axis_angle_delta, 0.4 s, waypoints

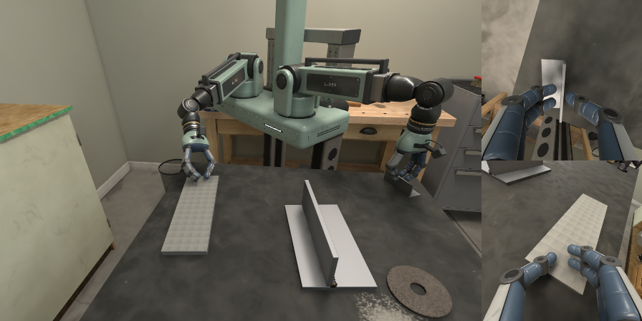R 499 212 980, 27 75 -60, 96 -12 27, 15, tips 0 -16 144, 12 17 146, -12 17 146. L 58 591 993, -2 -5 -100, 92 -38 0, 13, tips 0 14 144, 12 -16 145, -12 -16 145. Camera 793 826 1405, -51 -71 -49, -80 59 -2

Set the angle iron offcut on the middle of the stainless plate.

right position: 0.1 -0.1 -0.7; rotation: -0.92 -0.38 0.02 0.6; gripper: 1.9; thumb: 0.0 -0.3 0.2; index: 0.0 0.0 0.0; middle: 0.0 0.0 0.0
left position: 0.0 -0.1 -1.3; rotation: 0.97 0.23 0.02 0.1; gripper: 0.4; thumb: 0.0 -0.4 0.2; index: 0.0 0.4 0.2; middle: 0.0 0.4 0.2
